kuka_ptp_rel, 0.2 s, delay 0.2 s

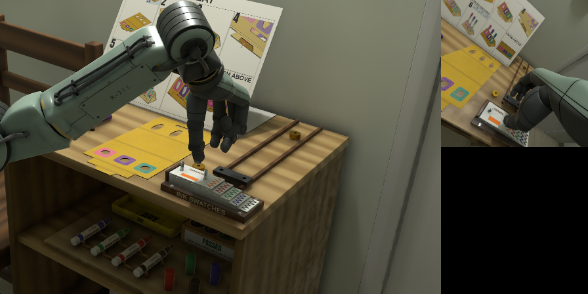R joints 38 16 112 29 -101 -40, 544 -220 86, 1 0 -100, 97 25 0, 48, tips 19 22 149, 31 89 150, 8 89 150, -14 48 79. Torso joints 584. Camera -122 -898 537, 65 63 -43, 73 -68 9

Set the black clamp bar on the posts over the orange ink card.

PTP_REL {A1 -0.77, A2 0.89, A3 -4.34, A4 -0.53, A5 3.36, A6 -1.00}
GRIP(48.0)
